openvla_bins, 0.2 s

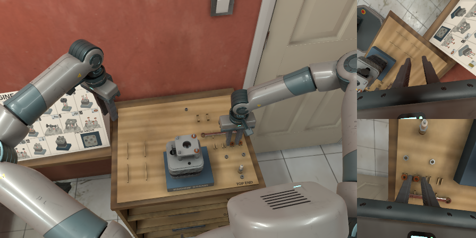R 226 94 1129, 4 59 81, -99 12 -4, 27. L -237 -18 932, 4 59 81, -81 -46 37, 32. Base. Camera 1017, -4 -59 -81

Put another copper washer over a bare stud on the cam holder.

128 129 130 128 128 128 53 128 128 128 128 128 128 64 128 128 128
